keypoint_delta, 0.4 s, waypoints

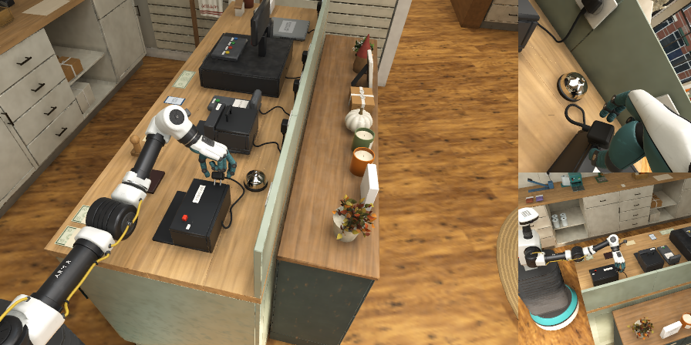R -121 783 744, 7 97 -22, 100 -6 2, 51, tips 15 14 124, 23 80 125, 6 80 125, -10 40 66, -22 39 59. Camera 902, 1 72 69, 100 -1 0

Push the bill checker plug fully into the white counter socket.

R501501500511499500488500499t500506500i500495500m500495500r500500500l500500500
